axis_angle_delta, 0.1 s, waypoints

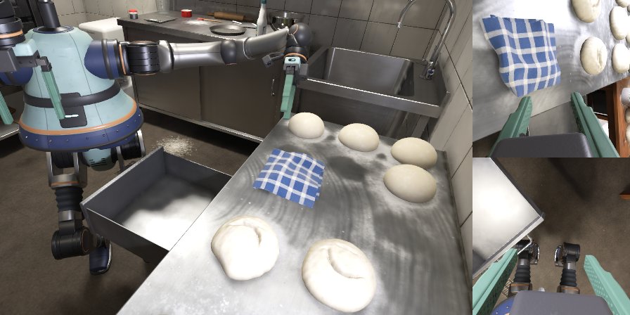R 411 3 351, 0 0 -100, 0 -100 0, 80. L 398 572 292, 62 -38 -69, 50 -49 72, 46. Camera 1010 219 626, -77 27 -58, 31 95 5

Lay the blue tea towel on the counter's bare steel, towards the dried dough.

done
